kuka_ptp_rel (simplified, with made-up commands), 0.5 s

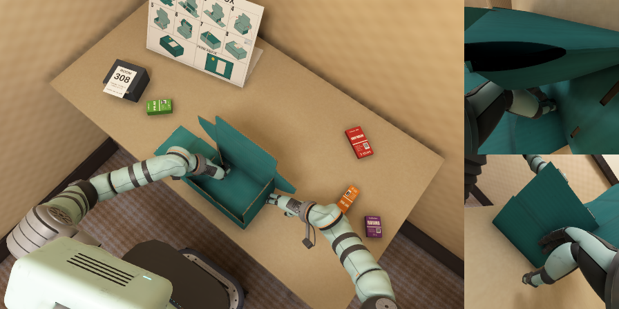R joints 71 52 -97 86 -34 35 76, 457 -107 59, 1 24 -97, 1 97 24, 54, tips 13 6 105, 21 77 106, 5 68 105. L joints 18 29 -30 101 57 -53 -57, 480 118 23, 65 4 -76, -1 100 4, 0, tips 22 -30 105, 18 -42 104, 4 -35 101. Torso joints 285. Base. Camera 175 -142 1144, 30 22 -93, 57 -82 -1

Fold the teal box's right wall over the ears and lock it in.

R: PTP_REL {A1 1.60, A2 -0.71, A3 -1.85, A4 -0.02, A5 -0.84, A6 -0.92, A7 2.21}
R: GRIP(62.9)
R: SET_index({index_x -3.5, index_y -6.0, index_z -0.3})
R: SET_middle({middle_x -2.8, middle_y 5.2, middle_z -1.8})
L: PTP_REL {A1 -0.01, A2 0.01, A3 -0.02, A4 -0.09, A5 0.04, A6 0.09, A7 -0.10}
